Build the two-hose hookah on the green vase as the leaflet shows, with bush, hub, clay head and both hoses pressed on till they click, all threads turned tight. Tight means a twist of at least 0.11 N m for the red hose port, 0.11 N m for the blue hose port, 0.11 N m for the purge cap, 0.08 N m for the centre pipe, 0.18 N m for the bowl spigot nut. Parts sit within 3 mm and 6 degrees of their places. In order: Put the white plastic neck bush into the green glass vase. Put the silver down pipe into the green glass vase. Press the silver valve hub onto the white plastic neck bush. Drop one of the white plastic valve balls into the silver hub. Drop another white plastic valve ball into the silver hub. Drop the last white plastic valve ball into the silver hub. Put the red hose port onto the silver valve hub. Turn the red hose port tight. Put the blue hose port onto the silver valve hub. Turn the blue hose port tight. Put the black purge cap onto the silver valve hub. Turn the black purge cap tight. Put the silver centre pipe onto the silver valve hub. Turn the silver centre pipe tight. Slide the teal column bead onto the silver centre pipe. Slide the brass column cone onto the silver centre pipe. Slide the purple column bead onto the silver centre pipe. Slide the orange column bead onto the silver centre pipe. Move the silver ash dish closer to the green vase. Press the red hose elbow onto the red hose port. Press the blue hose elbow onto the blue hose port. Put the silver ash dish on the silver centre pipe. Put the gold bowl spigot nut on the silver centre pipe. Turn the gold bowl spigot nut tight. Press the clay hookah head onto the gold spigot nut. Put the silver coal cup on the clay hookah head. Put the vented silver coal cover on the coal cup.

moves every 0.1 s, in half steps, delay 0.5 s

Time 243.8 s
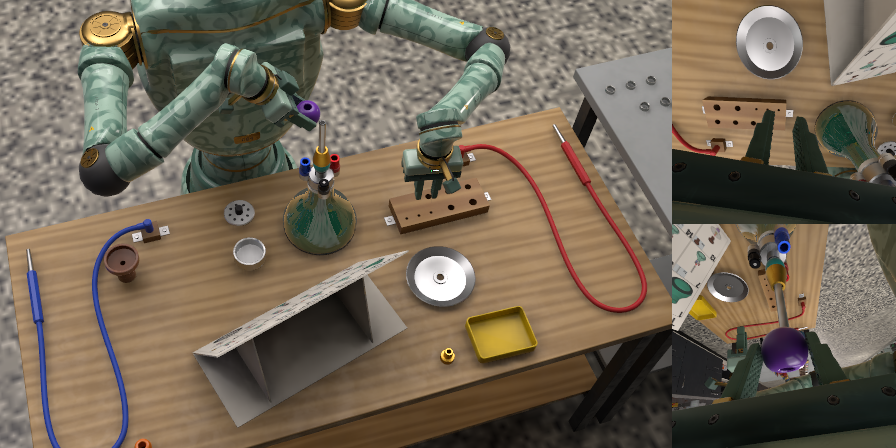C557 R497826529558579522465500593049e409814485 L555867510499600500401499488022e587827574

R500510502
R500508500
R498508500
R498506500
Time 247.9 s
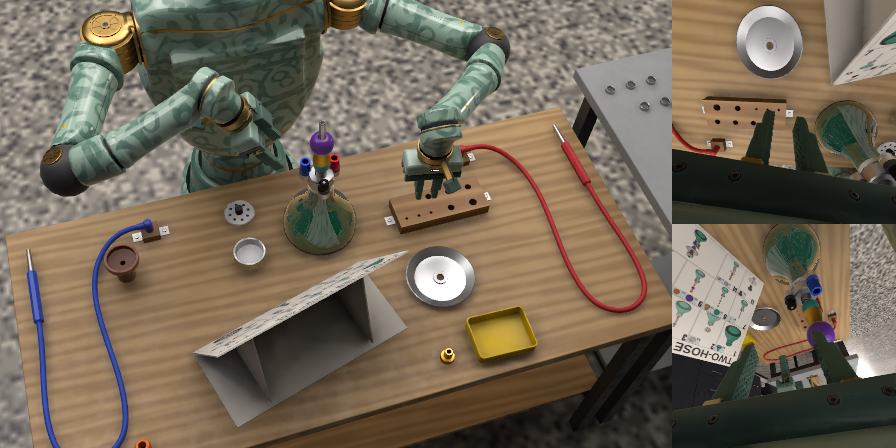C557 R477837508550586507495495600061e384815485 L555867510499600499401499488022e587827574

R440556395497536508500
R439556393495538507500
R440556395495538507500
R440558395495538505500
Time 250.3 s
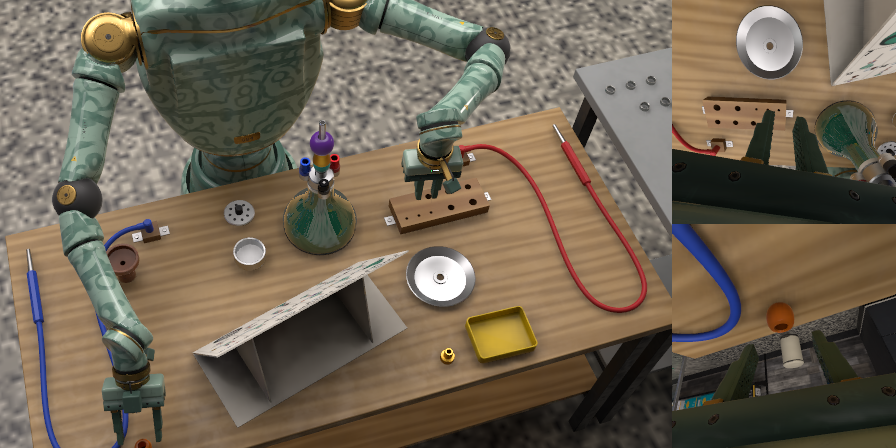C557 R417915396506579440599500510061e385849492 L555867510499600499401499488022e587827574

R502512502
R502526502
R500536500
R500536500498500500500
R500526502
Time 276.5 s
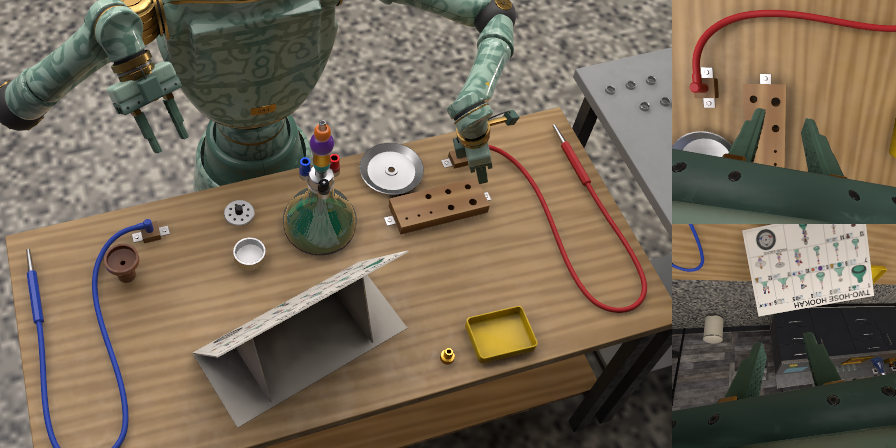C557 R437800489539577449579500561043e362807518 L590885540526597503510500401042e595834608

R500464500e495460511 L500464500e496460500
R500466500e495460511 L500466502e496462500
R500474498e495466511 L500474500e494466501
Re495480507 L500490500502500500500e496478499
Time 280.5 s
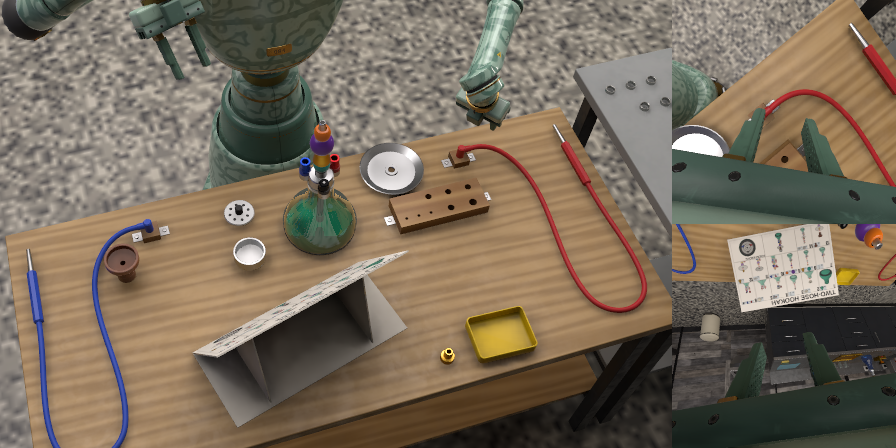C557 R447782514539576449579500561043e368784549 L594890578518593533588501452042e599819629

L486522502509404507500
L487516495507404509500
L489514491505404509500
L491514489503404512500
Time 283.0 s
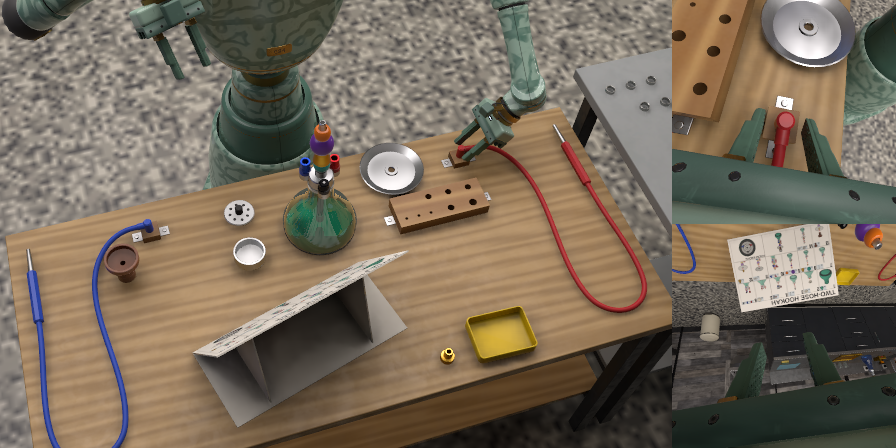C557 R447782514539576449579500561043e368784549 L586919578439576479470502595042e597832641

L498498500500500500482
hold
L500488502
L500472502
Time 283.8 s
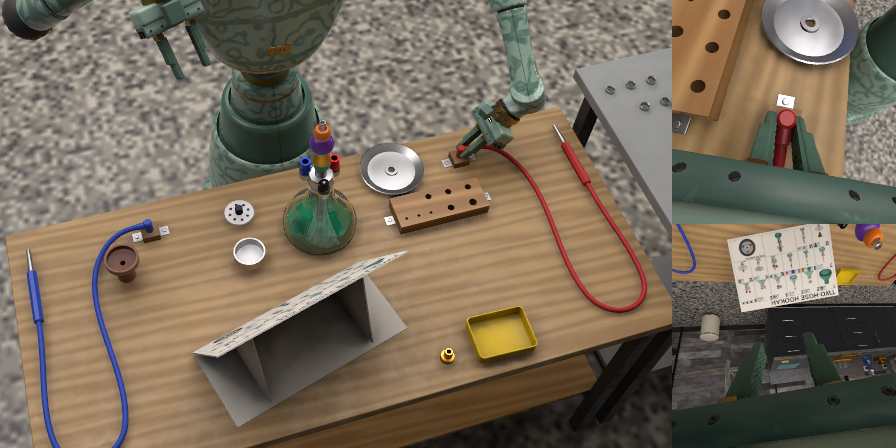C557 R447782514539576449579500561043e368784549 L586918578439576479470502595017e597831642

L502414502
L496414500
L470420485500502500500
L442428467500504500500
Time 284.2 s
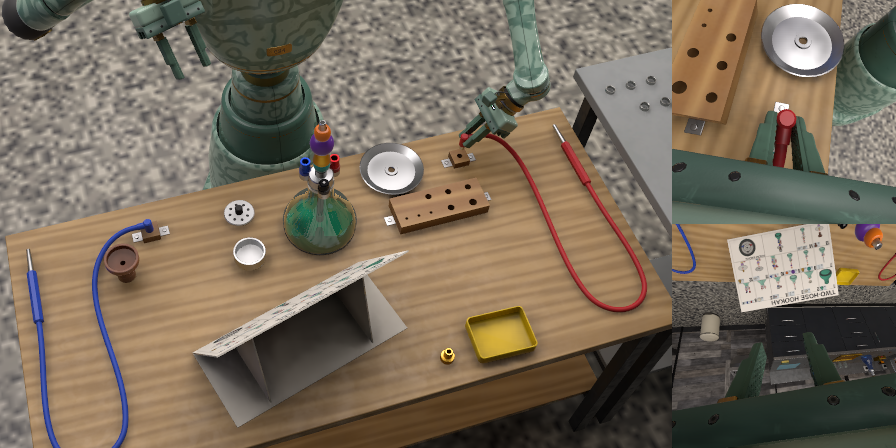C557 R447782514539576449579500561043e368784549 L587904578440577479470502595017e601822648

L422438453502506500500
L409448446502506500500e499502462
L407456443500504500500e498504448
L405460443500504500500e493512442
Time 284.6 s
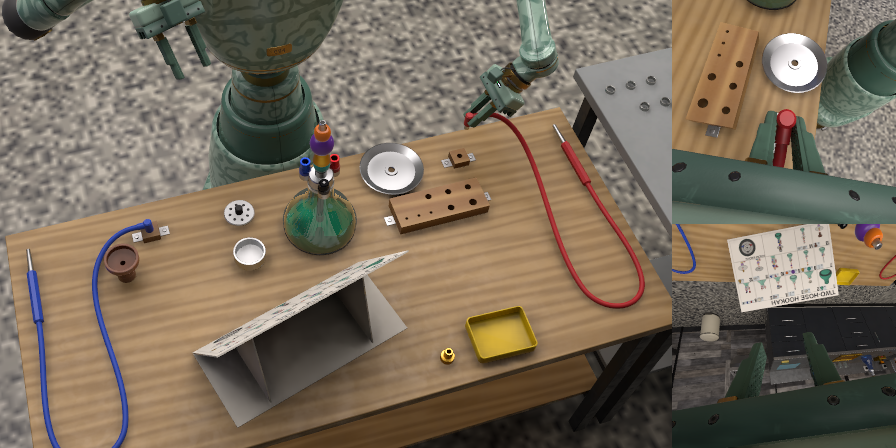C557 R447782514539576449579500561043e368784549 L584886577440577479470502595017e604813653

L405464443500504500500
L404464441500504498500
L402466441500504498500
L403468443500504498500
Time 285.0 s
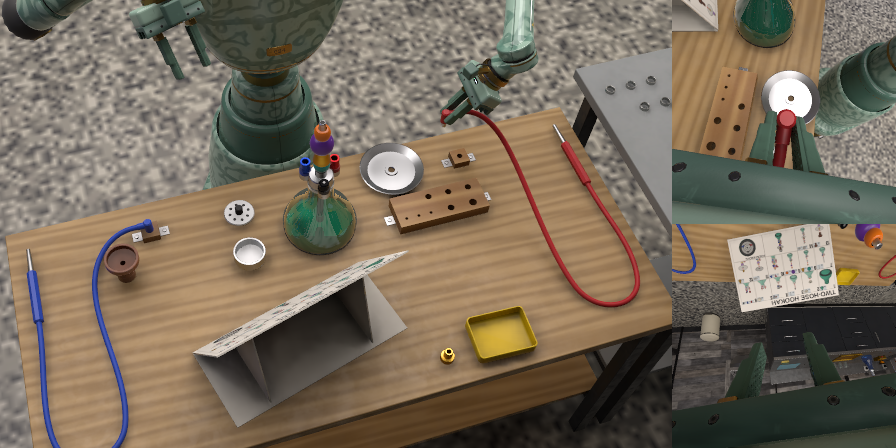C557 R447782514539576449579500561043e368784549 L568875567439578483474501597017e604812648

L401470443
L401474445500504500500
L410480452500504500500
L423488463500502498500
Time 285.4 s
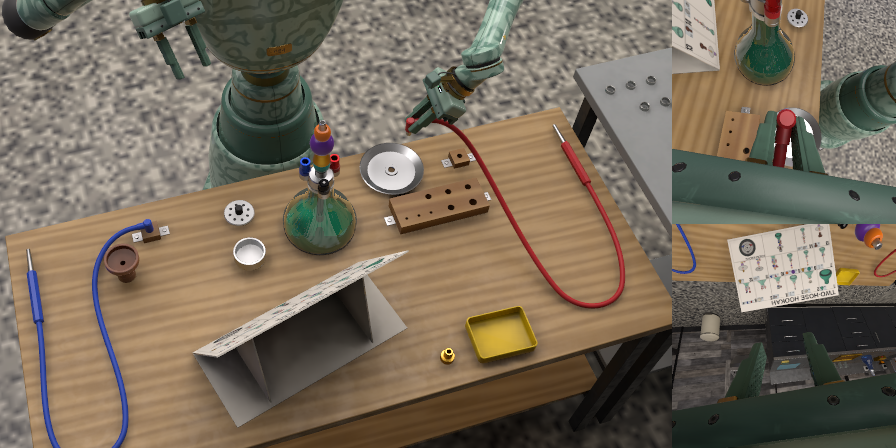C557 R447782514539576449579500561043e368784549 L544866553439578486478500597017e600816629

L447496476498502498500
L469500490
L486502498
hold
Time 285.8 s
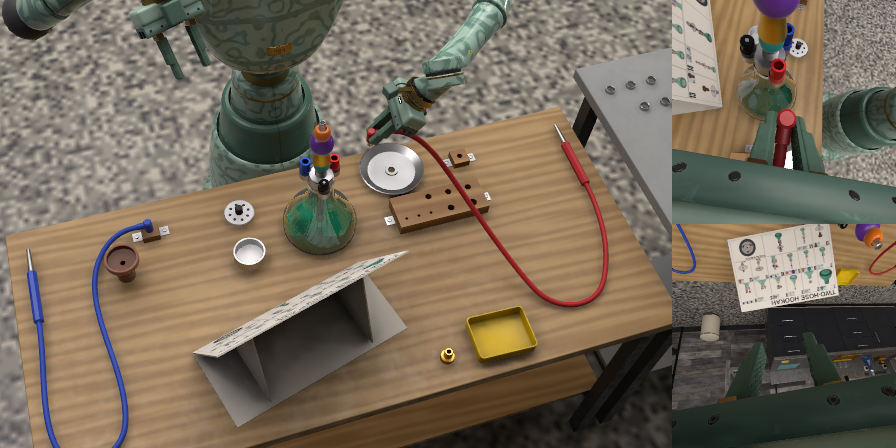C557 R447782514539576449579500561043e368784549 L522861541439579489481499598017e592817610

hold
hold
hold
hold
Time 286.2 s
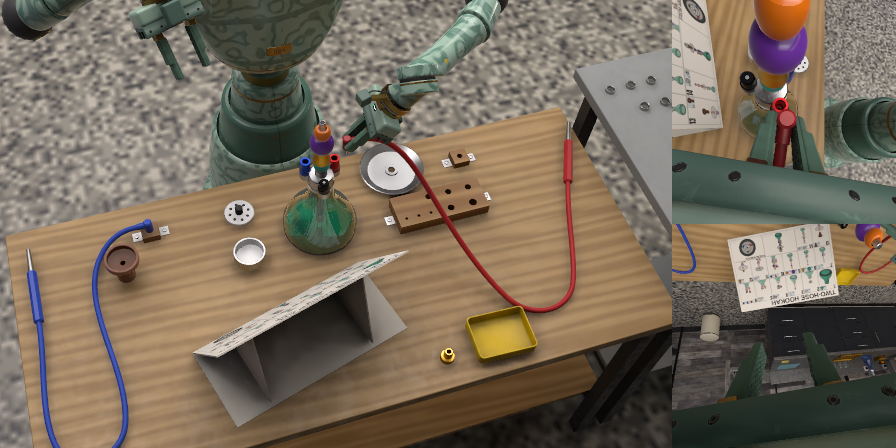C557 R447782514539576449579500561043e368784549 L514860537440579489482500598017e587818604

hold
L490498497500502500500
L479500492500504500500
L473500489500504500500
L473500489500502500500
L483504494500502500500
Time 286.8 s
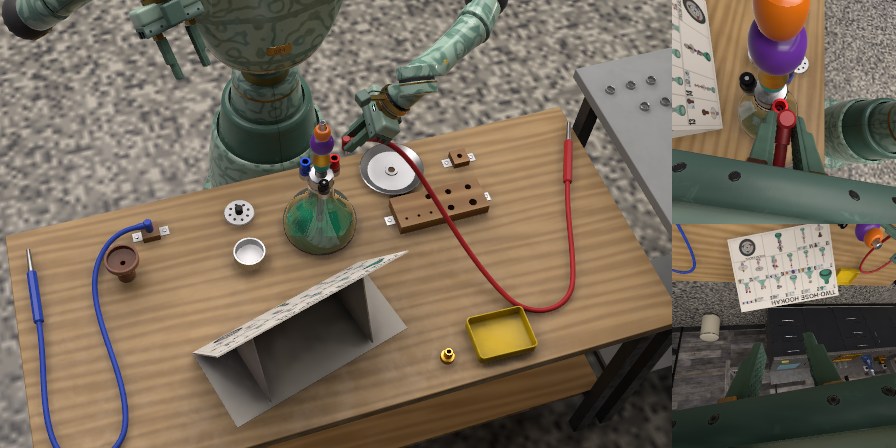C557 R447782514539576449579500561043e368784549 L514861537440579488482500598017e587818604

L496508498
L500508502
L500508502
L500508500
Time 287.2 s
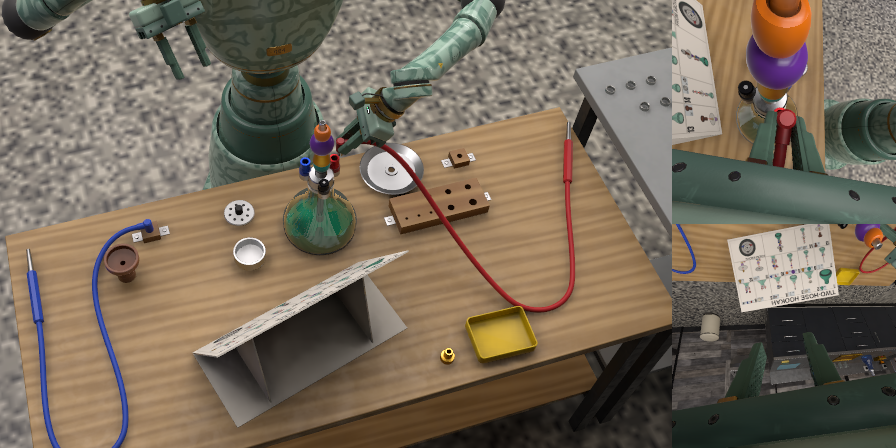C557 R446782514539576449579500561043e368784549 L509861535439579490484500599017e584818600

L500506500
L500504502
hold
L500500500
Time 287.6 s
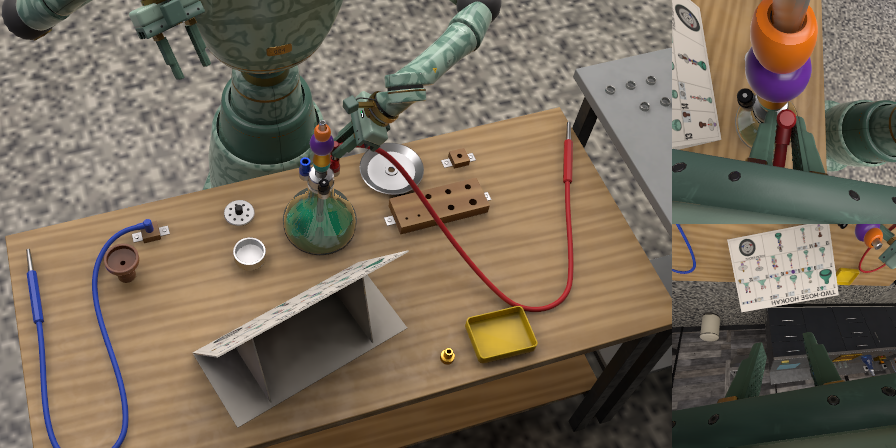C557 R447782514539576449579500561043e368784549 L508862535439579491485500599017e583819599

L500500500
hold
hold
L500506500
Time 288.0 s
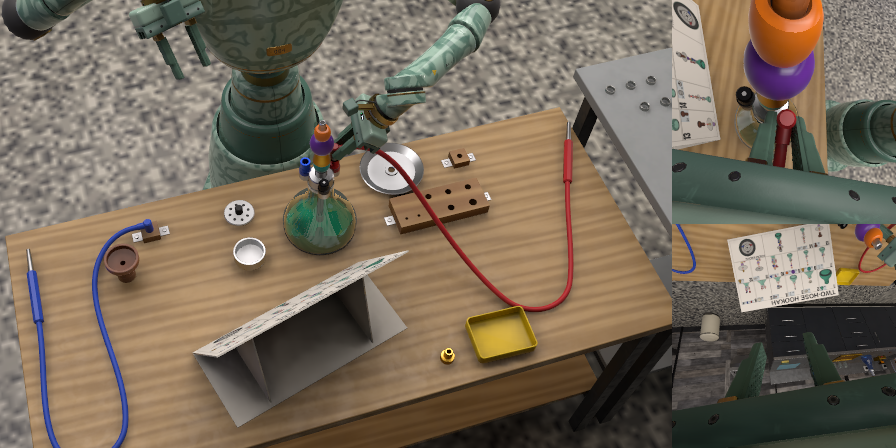C557 R447782514539576449579500561043e368784549 L508864535439579491485500599017e583820600

L500512500
L500512500
L500512500
L500516500
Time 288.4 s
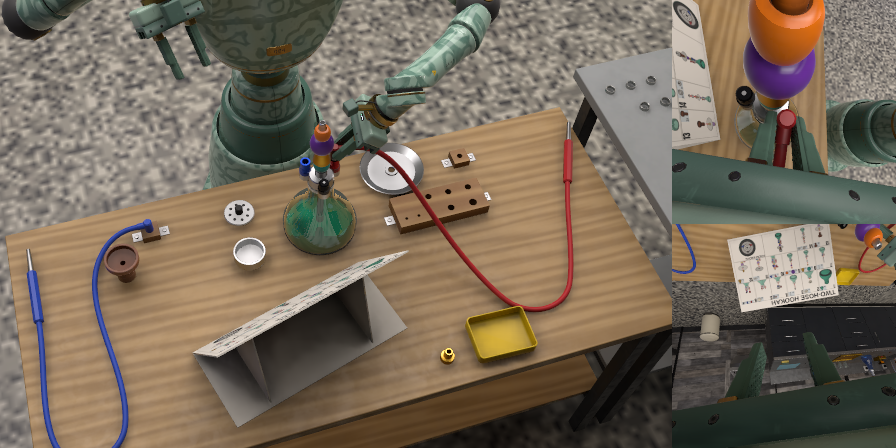C557 R447782514539576449579500561043e368784549 L508864535439579491485500599017e583820600

L500520500
L500524500
L500526500
L500526500
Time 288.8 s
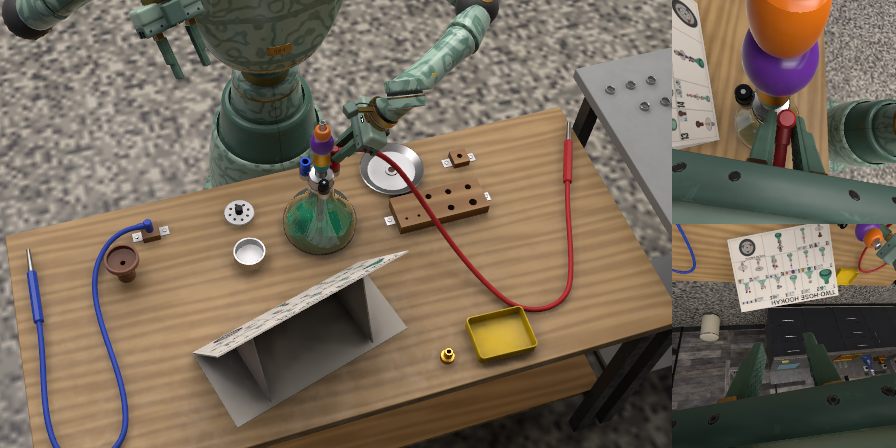C557 R447782514539576449579500561043e368784549 L508866535438578491485500599017e582821600

hold
hold
L500518500
L500510500
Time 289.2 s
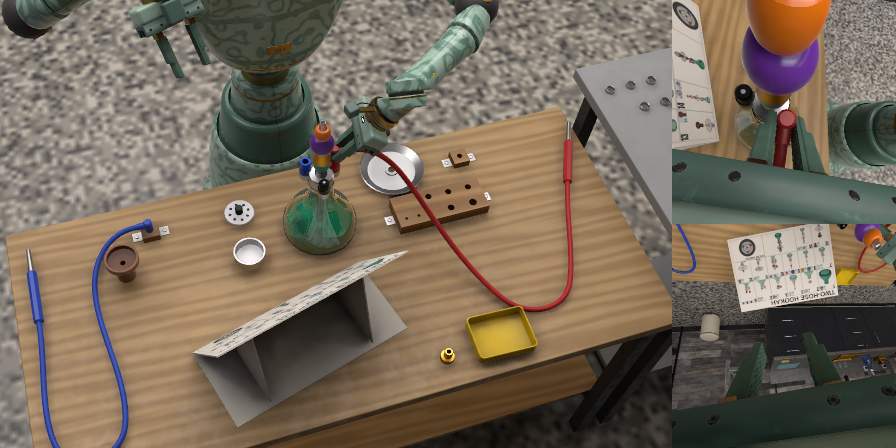C557 R446782515539576449579500561043e368784549 L508866535438578490485500599017e582822600

L500502500
L500498500
L500494500
hold
L500492500
hold
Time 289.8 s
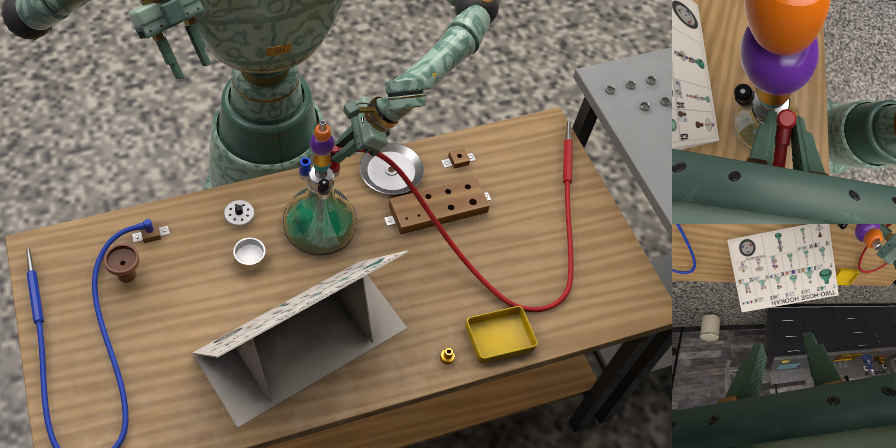C557 R446782514539576449579500561043e368784549 L508866535438578490485500599017e583821600

hold
L500496500
L500498500500500500510
hold
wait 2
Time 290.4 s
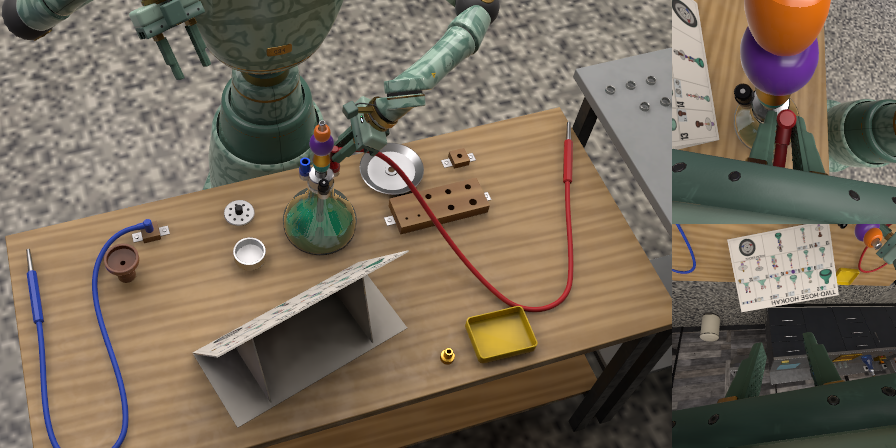C557 R447782514539576449579500561043e368784549 L508866535439579491485500599017e583821600

R498500502 L502500502
R490508503503506496500 L508490503
R476518503509512491500 L517478504
R454532505518522482500 L527464507
R433548510525534475500 L539456509
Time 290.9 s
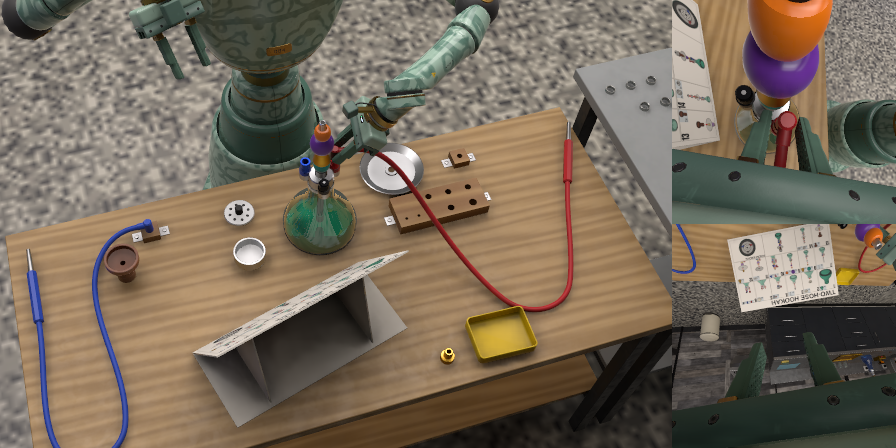C557 R447782514539576449579500561043e368784549 L508866534439579491485500599027e582821600

R415562512533544470500 L565462518
R405570513538552465500 L588472528
R409576515542556463500 L603486536
R413580514546562462500 L611496539
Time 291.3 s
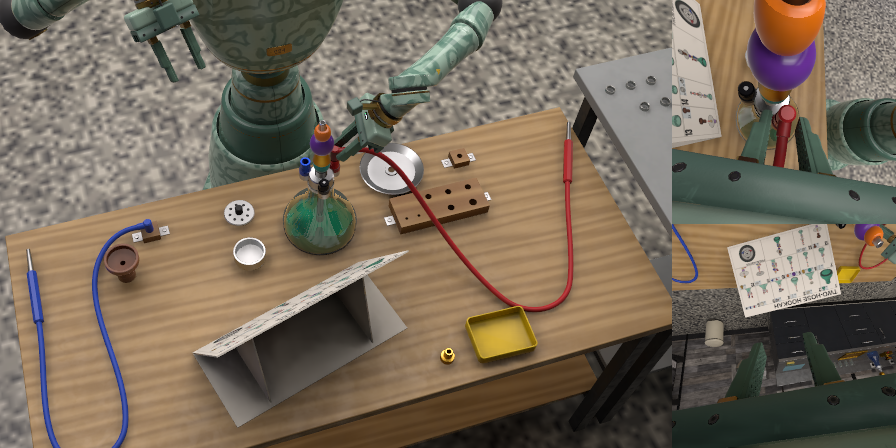C557 R441786514540577451584490553043e362787554 L512861535439579491485500599027e585818601

R425582513550566464500 L601502538
R437584510552568464500 L586506532
R455582507552568464500 L561506521
R469578508552568466500 L538504514
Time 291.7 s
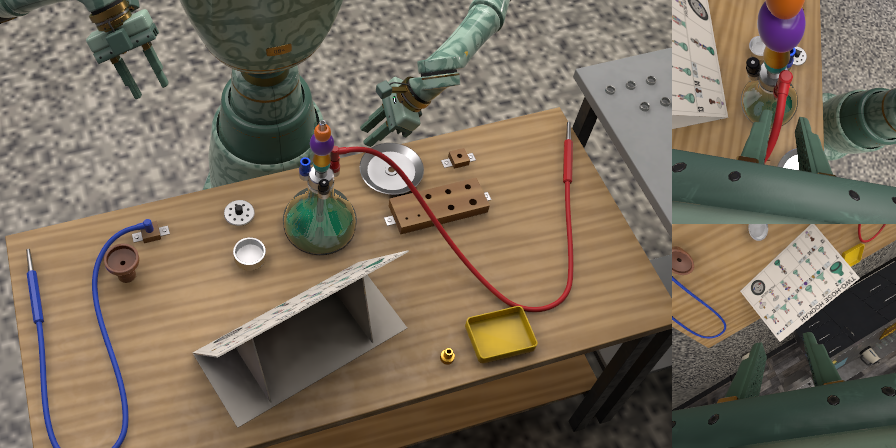C557 R421802517543579457590457510043e344792575 L530855541439579490484500599027e594813612

R481578506555570469500 L519502508
R493576505555570471500
R498576502555572473500
R500574504557572475500
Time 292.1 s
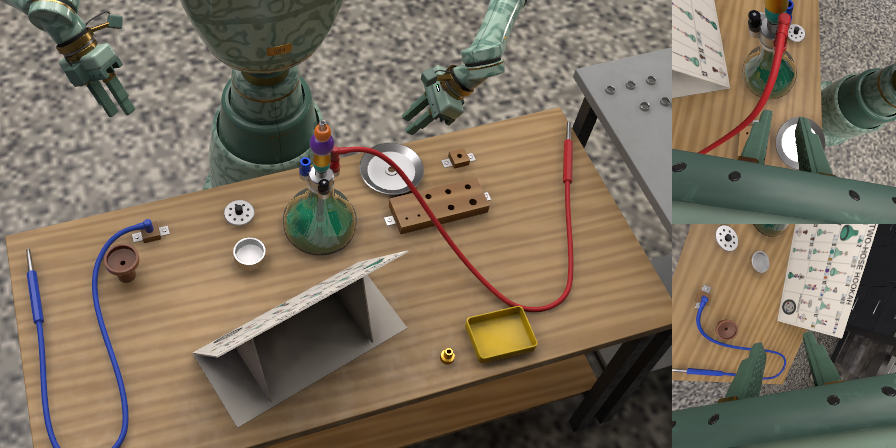C557 R408820519547582466563443448043e337790592 L548856547439579490484500599027e600812623

R501574506558572477500
R500574504558570479500
R500574504558572481500
R500574504559572485500
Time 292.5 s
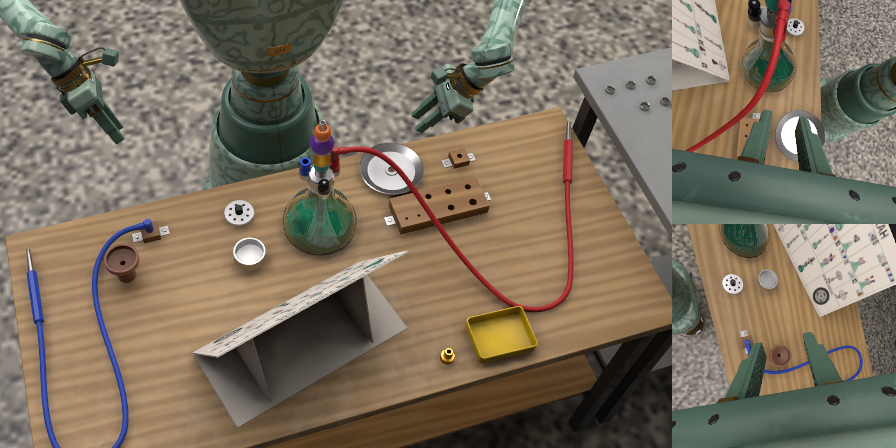C557 R405837519550583476510467406043e337789593 L551856548439579490485500599027e600811625

R501574506559572487500
R500572504559570487500
R500574504561570489500
R500574504562572493500
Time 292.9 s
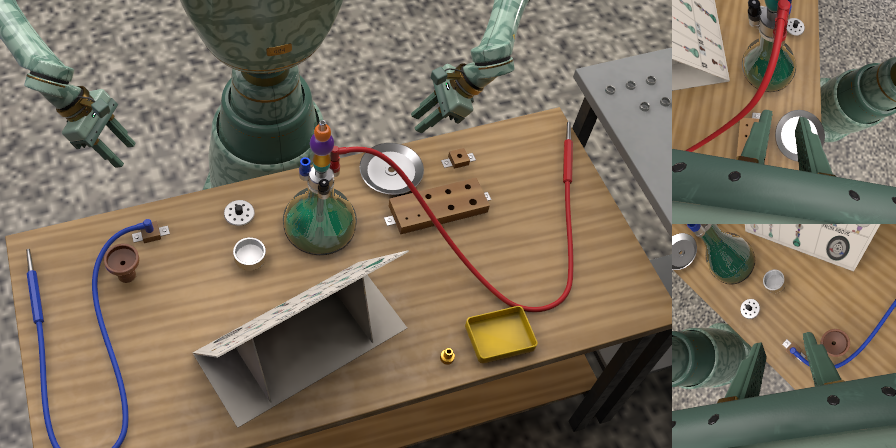C557 R405854520553584486455514412043e338792588 L551856548439579491485500599027e600811624

R501572506562572497500
R500570504562570497500
R500574504564570498500e524534463
R500574504564568500500
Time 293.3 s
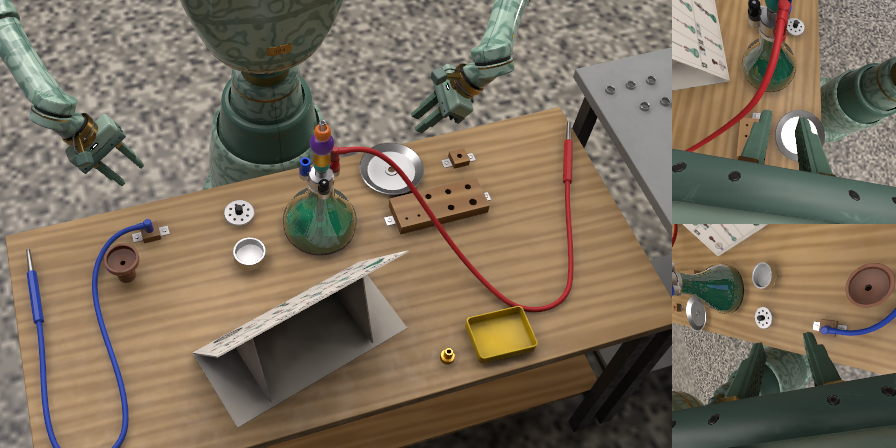C557 R406871521556582496423551463043e341799581 L551856548439579490485500599027e600811624

R500572502563568505500
R501572506563566507500
R500564504557560507500
R500552502549550506500
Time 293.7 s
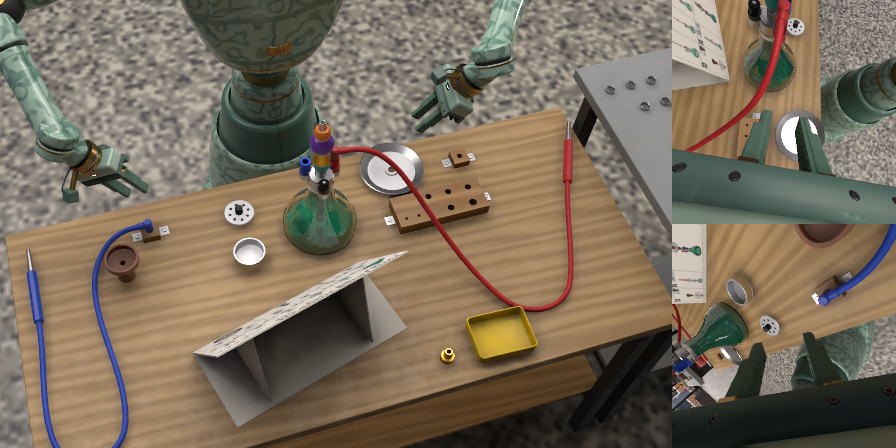C557 R406888522559581506423554535043e345807575 L551856548439579490485500599027e600811624

R500536502535536506500
R500522502521522504500
R500510502
R498502502502502502500
